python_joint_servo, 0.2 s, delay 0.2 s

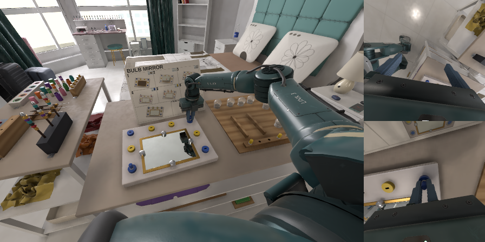R joints 88 38 -110 60 -80 69 27, 582 -319 856, 3 2 -100, -11 -99 -2, 13. L joints 135 80 -111 128 110 -103 144, 308 323 1086, 1 0 -100, 100 7 1, 110. Torso joints 396. Base. Head -26 42. Camera 101 -35 1331, 67 -33 -67, -44 -90 0
right.servo_j([1.536, 0.670, -1.912, 1.054, -1.401, 1.211, 0.469])
right.gripper.move(0.013)
left.servo_j([2.360, 1.392, -1.945, 2.239, 1.927, -1.797, 2.505])
left.gripper.move(0.110)
torso.move(0.396)
base.move(0.000, 0.000, 0.000)
head.move(-0.456, 0.733)

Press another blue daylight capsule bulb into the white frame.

right.servo_j([1.542, 0.672, -1.909, 1.056, -1.398, 1.222, 0.468])
right.gripper.move(0.027)
left.servo_j([2.364, 1.393, -1.943, 2.238, 1.931, -1.801, 2.505])
torso.move(0.395)
